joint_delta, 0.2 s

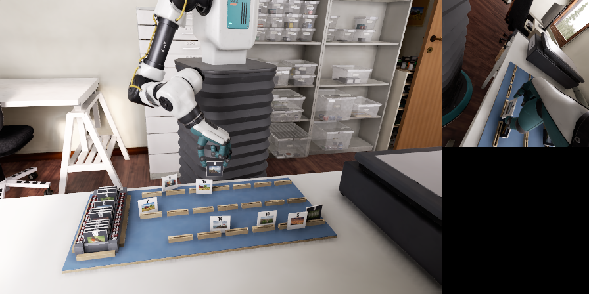R joints -9 23 123 53 -86 -49, 331 -207 92, 1 0 -100, 40 92 0, 27, tips 15 17 124, 15 75 125, 7 43 69, -10 40 62, -21 40 55. Torso joints 388. Base. Camera 999 -535 460, -82 42 -39, 45 89 2

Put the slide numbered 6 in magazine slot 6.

R489645502624567523485t500504499i501495500m500500500r500500500l500500500 B500500500
